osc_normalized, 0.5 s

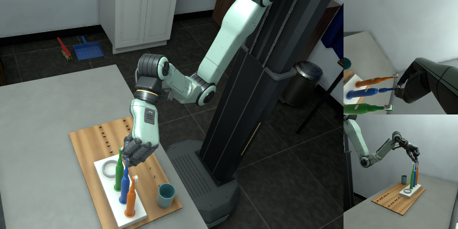R 613 246 1131, 54 7 -84, 13 98 16, 0, tips 19 42 148, 22 68 150, 8 54 76, -13 51 68. Camera 814 651 1836, -41 -53 -74, -87 47 15

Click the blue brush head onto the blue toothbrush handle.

[0.001, 0.003, -0.033, -0.007, -0.001, 0.000, 1.00, 0.020, 0.097, -0.039, 0.019, -0.094, -0.041, 0.000, 0.003, 0.009, 0.000, 0.000, 0.000]
